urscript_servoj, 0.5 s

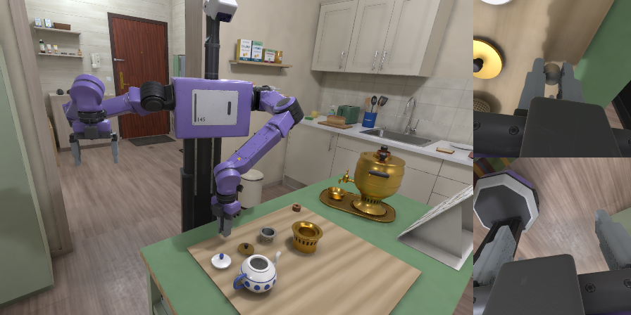R joints 141 114 56 132 -35 -148 83, 320 -431 283, 0 0 -100, 0 -100 0, 94. L joints 91 -2 54 77 -62 -65 31, 465 -48 47, 1 0 -100, -88 -48 0, 19. Torso joints 835. Base. Camera 1149 -284 578, -88 34 -34, 34 94 6
servoj([2.4676, 1.9962, 0.9696, 2.2953, -0.6078, -2.5909, 1.4452]) # right
rq_move(0) # right
servoj([1.5959, -0.0297, 0.9402, 1.3352, -1.0738, -1.1274, 0.5326]) # left
rq_move(204) # left
set_torso([0.835])
set_base([0.000, 0.000, 0.0000])

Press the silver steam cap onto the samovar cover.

servoj([2.4664, 1.9962, 0.9724, 2.2954, -0.6054, -2.5923, 1.4460]) # right
servoj([1.8527, 0.3191, 0.8831, 1.7676, -1.0804, -1.1092, 0.7784]) # left
rq_move(255) # left
